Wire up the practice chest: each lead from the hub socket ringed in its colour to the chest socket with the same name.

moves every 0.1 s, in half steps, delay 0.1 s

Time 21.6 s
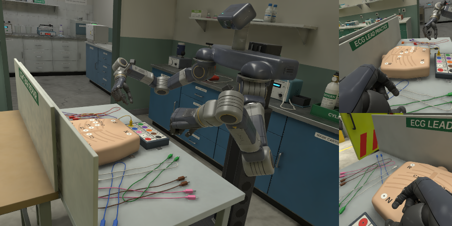C519 R459596566560573468452500412011t515529624i515565625m506543574r490541566l479539559e499590644 L518581451501585553592521466011t515472624i515435625m506456574r490460566l479461560e583599444

hold
hold
hold
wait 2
R502502502
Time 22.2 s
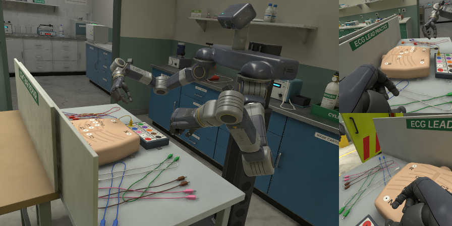C519 R458595566563571467453500412011t515529624i515565625m506543574r490541566l479539559e498590643 L518581451501585553592521466011t515472624i515435625m506456574r490460566l479461560e583599444

hold
hold
hold
B499497502
B498488507
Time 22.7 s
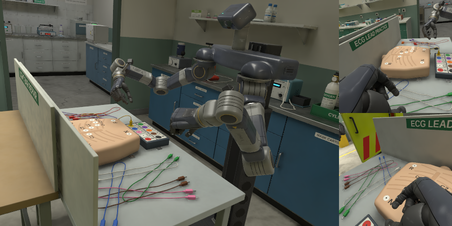C519 R458595566563571467453500412011t515529624i515565625m506543574r490541566l479539559e498590643 L518581451501585553592521466011t515472624i515435625m506456574r490460566l479461560e583599444

B497475513
R500500508 B496463519
B495454524
B494446529
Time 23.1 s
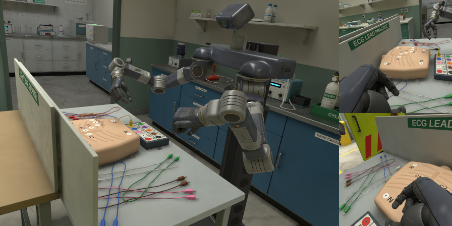C519 R456595571564571470457500410011t515529624i515565625m506543574r490541566l479539559e491590652 L520581460498585553593521470011t515472624i515435625m506456574r490460566l479461560e586599459

B494441532
B494438534
B494437534
B494439533
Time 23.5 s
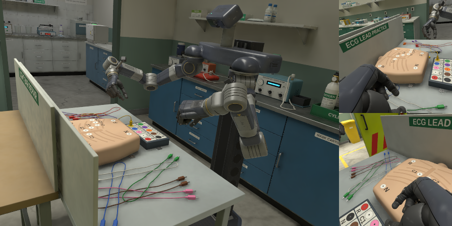C519 R449595584567571477467500406011t515529624i515565625m506543574r490541566l479539559e475590668 L524581479493585553596521479011t515472624i515435625m506456574r490460566l479461560e590599486

B494443531
B495450527
B495459522
B496470517
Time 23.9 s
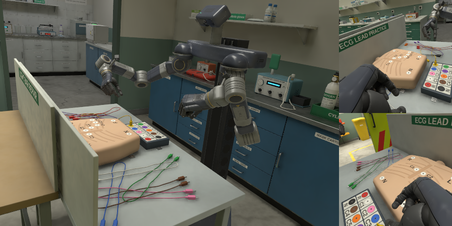C519 R442595594568571482474500403011t515529624i515565625m506543574r490541566l479539559e463590678 L525581496489585552597521487011t515472624i515435625m506456574r490460566l479461560e591599504

B498481511
B499492505
hold
hold
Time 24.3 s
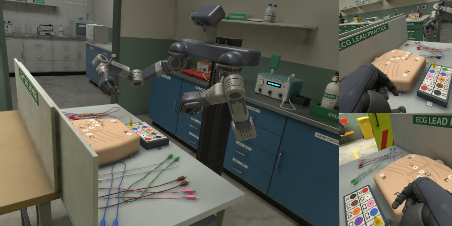C519 R439595598569571484478500402011t515529624i515565625m506543574r490541566l479539559e457590682 L526581503487585551597521491011t515472624i515435625m506456574r490460566l479461560e591599513

hold
hold
hold
R490518502
